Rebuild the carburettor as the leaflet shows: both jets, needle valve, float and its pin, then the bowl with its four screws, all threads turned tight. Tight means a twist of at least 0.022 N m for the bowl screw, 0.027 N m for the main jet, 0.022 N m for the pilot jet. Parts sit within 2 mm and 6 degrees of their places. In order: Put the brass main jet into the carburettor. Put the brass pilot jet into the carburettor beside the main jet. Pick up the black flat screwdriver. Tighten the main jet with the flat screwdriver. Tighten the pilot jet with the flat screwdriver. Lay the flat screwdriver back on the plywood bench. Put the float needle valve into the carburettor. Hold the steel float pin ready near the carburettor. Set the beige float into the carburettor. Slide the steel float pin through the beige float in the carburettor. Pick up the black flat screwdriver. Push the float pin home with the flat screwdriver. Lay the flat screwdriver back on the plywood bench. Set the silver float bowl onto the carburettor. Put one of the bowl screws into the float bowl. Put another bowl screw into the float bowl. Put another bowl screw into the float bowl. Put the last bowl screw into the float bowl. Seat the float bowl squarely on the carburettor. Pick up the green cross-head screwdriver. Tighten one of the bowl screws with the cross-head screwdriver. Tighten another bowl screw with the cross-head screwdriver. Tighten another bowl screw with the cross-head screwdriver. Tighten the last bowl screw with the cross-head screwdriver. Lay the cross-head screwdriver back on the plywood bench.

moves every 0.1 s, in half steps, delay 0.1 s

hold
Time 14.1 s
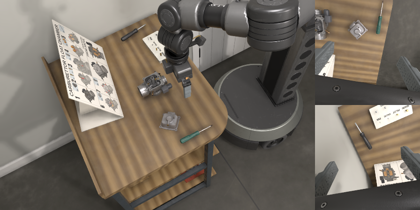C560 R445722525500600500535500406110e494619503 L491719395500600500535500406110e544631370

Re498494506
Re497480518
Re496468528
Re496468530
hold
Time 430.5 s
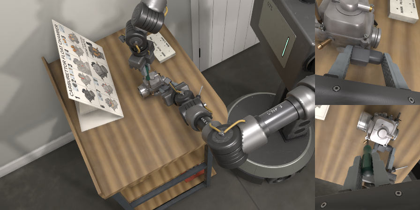C560 R458752430500600500525500597018e494662481 L474791437460558572587500549050e523719336

R500498502500374500500e500502502
R500500500500374500500e502500500
R500500500500372502500e500498500
R500500500500372502500e500500500
R500498500500372500500e498502502
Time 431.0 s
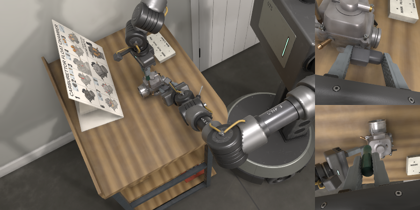C560 R458752430500600500435500576018e494663481 L474791437460558572587500549050e523719336

R500498500500374500500
R500498500500374500500e500498498
R500500500500372500500e498504500
R500500500500372500500e498504500
R500500500500372500500e500500498
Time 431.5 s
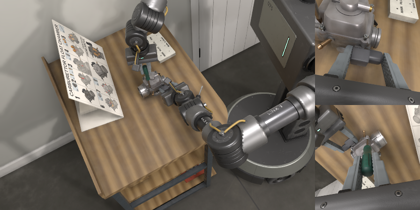C560 R457751430500600500402500480018e494663481 L474791437460558571587500549050e523719337

R502500498500380500500
R502500500500420500500
R500498500500464500500
R500500500
hold
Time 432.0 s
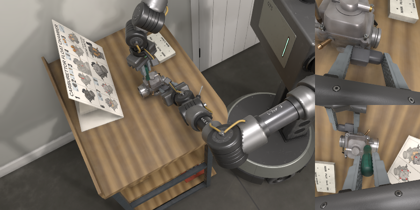C560 R458751430500600500437500422018e495661480 L473791437460558572587500549050e523719336

R500502500
R500502500
R500506500
R500510500
hold
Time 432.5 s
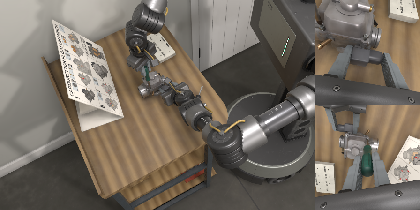C560 R457752430500600500437500423018e494662480 L473791437460558572587500549050e523719336

hold
hold
R500502500500546500500
R500502502500594500500
R500504502500624500500
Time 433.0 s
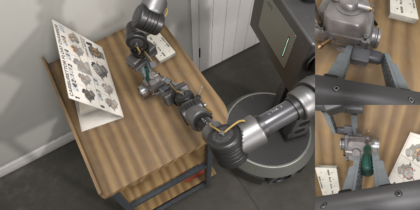C560 R458753430500600500417500444018e493664481 L473791437460558572587500549050e523719337

R500504502500626500500
R500504500500628500500
R500504502500626500500
R500502502500626500500e491516504
R500502502500628500500e498504502
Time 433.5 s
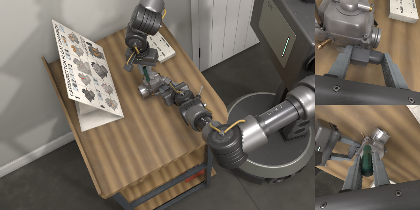C560 R458753430500600500406500535018e490669482 L473791437460557572587500549050e523719336

R500502500500630500500e500498498
R500502500502628500500e500502498
R500502500502626500500e500502498
R500502500500626500500e500502498
R502502502500626500500e500500500
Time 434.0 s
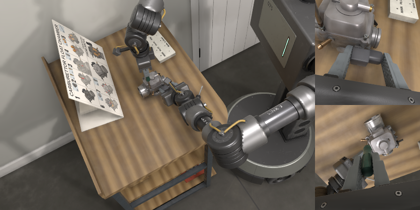C560 R458753430500600500498500600018e489670483 L473791437460558572587500549050e523719337

R502502502500626500500e500498498
R500502500500628500500e500498498
R500502500502626498500e501502494
R500502500502626498500e501502494
R500502500500626500500e500500500
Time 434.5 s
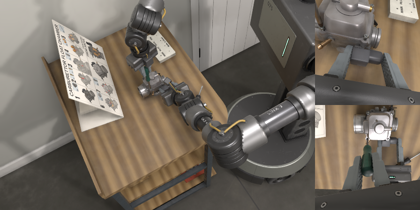C560 R458753430500600499581500559018e489670483 L473791437460558572587500549050e523719337

R502502500500628500500e500500500
R502502500500628500500e500500498
R500502500500628498500e501500496
R500502500500620498500e501500496
R500502500500578500500
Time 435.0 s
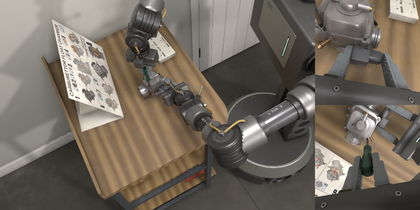C560 R458753430500600499586500449018e489670483 L474791437460558571587500549050e523719337

R502502500500534500500
hold
hold
R500496500
R500490500
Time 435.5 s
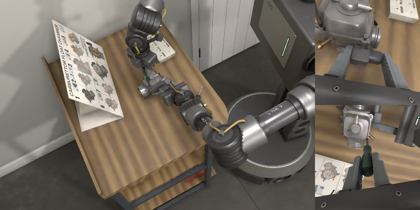C560 R458753430500600499577500437018e489670483 L474791437460558571587500549050e523719337

R500488500
R500490500500492500500
R502494500500452500500
R500498500500408500500
R500500500502380500500
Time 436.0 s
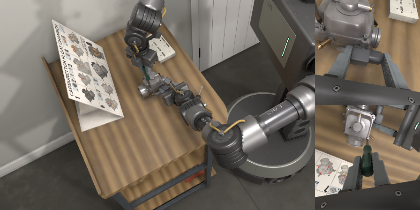C560 R458751430500600499588500453018e490668483 L474791437460558571587500549050e523719337

R500500500500374500500
R500498500500374502500
R502500502500374502500
R502498500500374502500e509486497
R502498500500372500500e502496498
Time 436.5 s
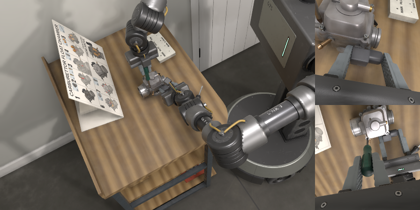C560 R458752430500600500584500554018e493663481 L474791437460558571587500549050e523719337

R498498500500374500500e500500500
R498500502500374500500e498502500
R500500500500374500500
R500500500500372500500e500500500
R500498500500372500500e500502500
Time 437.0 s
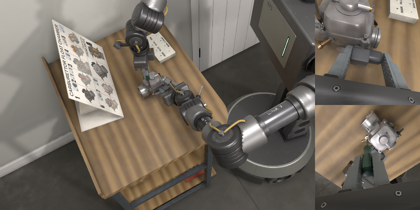C560 R458751430500600500483500599018e494662481 L474791437460558571587500549050e523719336

R500500500500374500500e495506503
R500500500500374500500e500500498
R500500500500374500500e500500500
R500500500500374500500e502498500
R500498500500374500500e500500502
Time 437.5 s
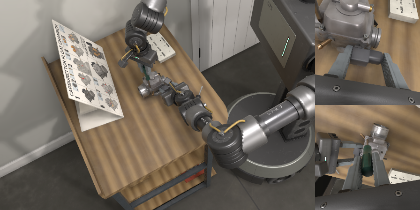C560 R457752430500600500406500533018e494663481 L473791437460558571587500549050e523719337

R500498500500372500500e502498500
R500500500500374500500e500500500
R500500498500372500500e502498500
R502500498500382500500e500500500
R502498500500420500500
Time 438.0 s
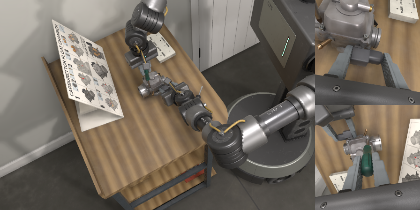C560 R457752430500600500425500434018e494663481 L473791437460558571587500549050e523719337

R500500500500464500500
hold
R500502500
R500502500500500500500
hold
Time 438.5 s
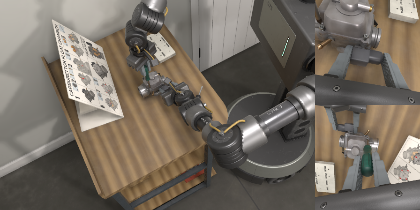C560 R457752430500600500437500423018e494663480 L473791437460558571587500549050e523719337

R500506500
R502508500
hold
R500502500
hold
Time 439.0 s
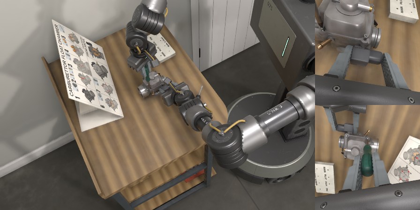C560 R458753430500600500437500423018e493663481 L473791437460558571587500549050e523719337

hold
hold
R500502502500548500500
R500502502500594500500
R500502502500624500500
R500502502500628500500
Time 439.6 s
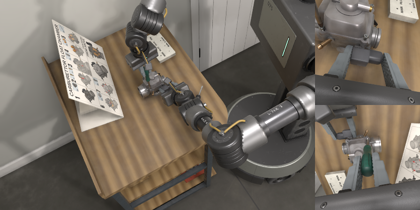C560 R457753430500600500407500462018e491666482 L473791437460558572587500549050e523719336

R500502502500626500500
R500502502500628500500e491518504
R500502502500628500500e498504500
R500502502500628500500
R500502500502628500500e499504496
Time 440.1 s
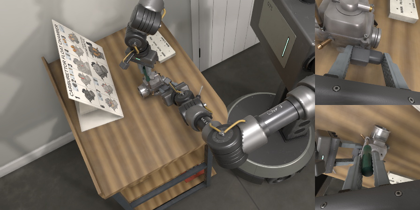C560 R458753430500600499422500563018e489670483 L473791437460558572587500548050e523719337

R500502500502628500500e503498496
R500502502502626500500e503496496
R502502502500628500500e500498500
R500502502500628500500e502496500
R500502502502626500500
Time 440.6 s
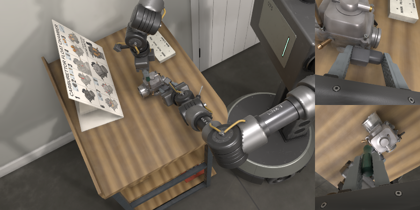C560 R458753430500600499519501598018e489670484 L473791437460558572587500548050e523719337

R500502500502626498500e501502494
R500502500502628498500e503500496
R502502500500626500500e502496500
R502502500502626500500e500502498
R500502500500626498500e501498496
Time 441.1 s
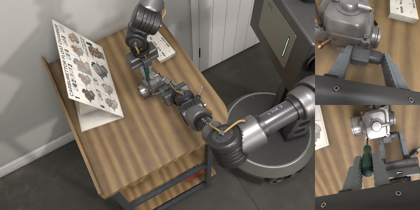C560 R458753430499600499591501541018e489670483 L473791437460558572587500549050e523719337

R500502500500626498500
R502502500500628500500e500500498
R502502500500620500500e501500496
R500502502500580498500
R500500500500536498500
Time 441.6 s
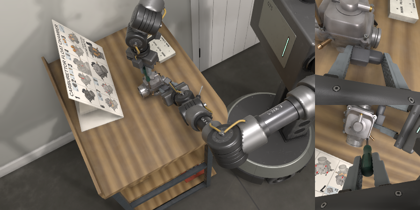C560 R458753430500600499580500440018e489670483 L474791437460558571587500549050e523719337

hold
hold
R502494500e505490497
R502490500e509484496
R502488500
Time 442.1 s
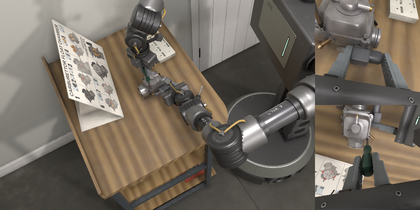C560 R458753430500600500577500437018e490669483 L474791437460558571587500549050e523719336

R500490500500492500500
R500494500500452500500
R500498500500408500500
R500500500500380502500
R500498502500372502500
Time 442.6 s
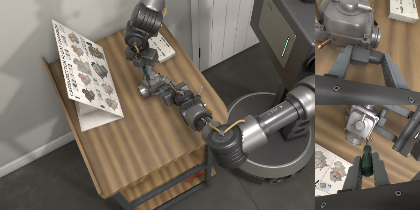C560 R458752430500600500596500471018e491667482 L474791437460558571587500549050e523719336

R502498502500374502500
R500498502500374500500e509486496
R500500500500372500500e503496496
R498500500500374500500e498502500
R500500500500372502500
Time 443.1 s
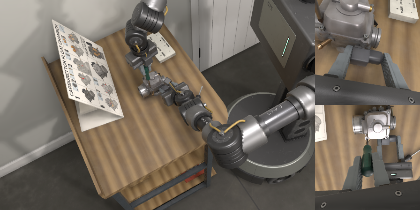C560 R458751430500600500563500577018e493663481 L474791437460558571587500549050e523719337

R500498500500372502500e500498500
R502498500500372500500e498504500
R500500500500374500500e498504502
R500500500500374500500e502498498
R500500500500374500500e502498498
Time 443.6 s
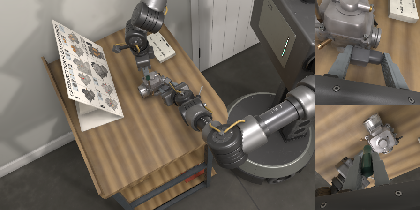C560 R458752431500600500462500593018e494663481 L474791437460558571587500549050e523719336

R500498500500372500500e498502500
R500500500500374500500e498502502
R500500500500374500500e500500500
R500500500500374500500e502498498
R500498500500372500500e500500500
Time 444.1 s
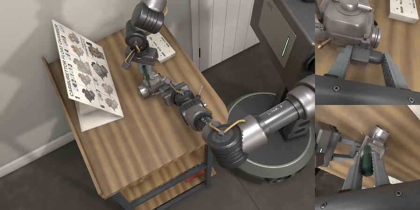C560 R458752430500600500402500522018e493663481 L474791437460558571587500549050e523719337

R500498500500372500500e502498500
R500500500500374500500e500500500
R500500500500382500500
R500500500500422500500
R500498500500466500500
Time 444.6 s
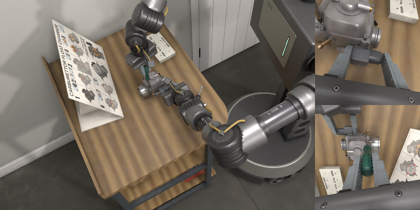C560 R457752430500600500431500427018e494662480 L474791437460558571587500549050e523719337

R502500500
R500502500
R500502500500500500500
R500502500
R500506500
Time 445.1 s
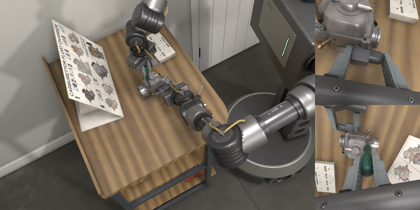C560 R457752430500600500437500423018e494662480 L474791437460558571587500549050e523719337

R500508500
R500506500
hold
hold
R502496500
R502490498
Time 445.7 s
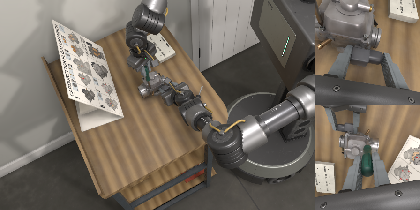C560 R458753430500600500437500423018e494662480 L474791437460558571587500549050e523719337

R500488498
hold
R500500500
hold
hold
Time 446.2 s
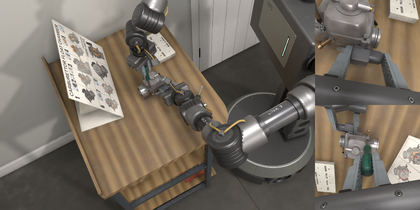C560 R458752430500600500436500423018e495661480 L474791437460558571587500549050e523719337

R500502500
R500506500
R500510500
hold
hold
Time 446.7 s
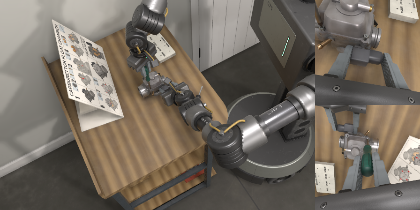C560 R458753430500600500436500423018e494662480 L474791437460558571587500549050e523719337

hold
R500500502500546500500
R500502502500594500500
R500502502500622500500
R500502502500626500500
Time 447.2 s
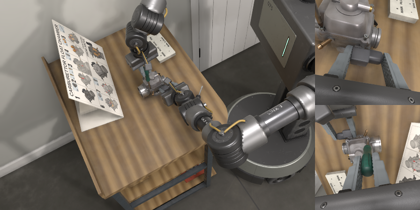C560 R457753430500600500407500463018e492665481 L474791437460558571587500549050e523719337

R500502502500626500500
R500500502500626500500
R500502502500626500500e491516503
R500502502500626500500e500500498
R502500502502628500500e503496496
